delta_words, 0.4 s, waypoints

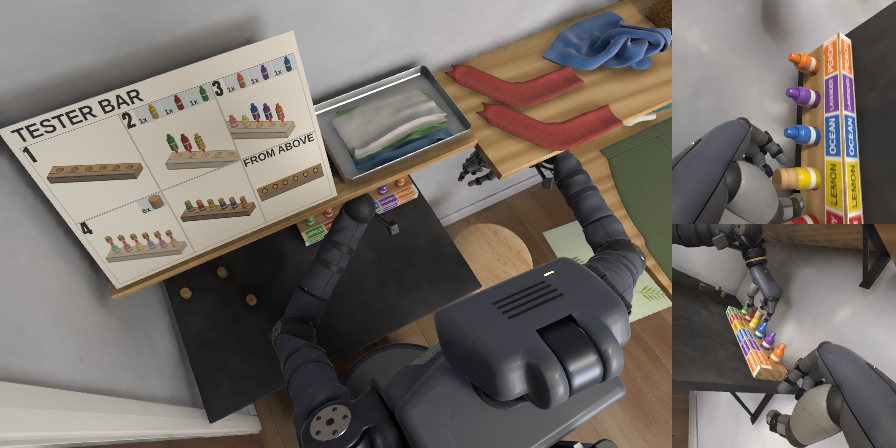R 357 1013 614, -51 85 -10, -86 -50 13, 10, tips 15 29 124, 15 65 125, 6 43 74, -10 40 66, -21 39 60. L 31 1008 554, -38 91 18, -44 0 -90, 22, tips 15 -21 124, 15 -73 126, 7 -43 74, -10 -40 66, -22 -39 59. Base. Camera 1085, 0 90 43, 100 0 0

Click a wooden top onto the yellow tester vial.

R left 1t500501500i500499500m500500499r500501500l500500500 L left 2 up 1 away 2 close 1t500501501i500500500m500500500r500500500l500500500 B499500500
